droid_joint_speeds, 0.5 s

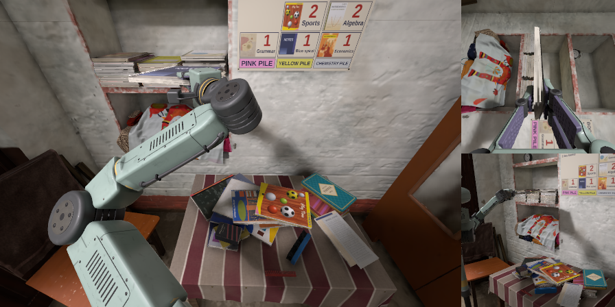R joints -56 90 49 130 -18 -110 32, 731 112 707, 86 51 -1, 1 0 100, 14. Torso joints 621. Base. Head 0 36. Camera 241 -3 817, 81 0 -58, 0 -100 0

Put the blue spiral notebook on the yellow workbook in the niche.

[0.00, 0.01, 0.00, 0.02, 0.01, -0.01, -0.01, 1.00, 0.000, 0.182, 0.134, 0.225, 0.00, 0.00]
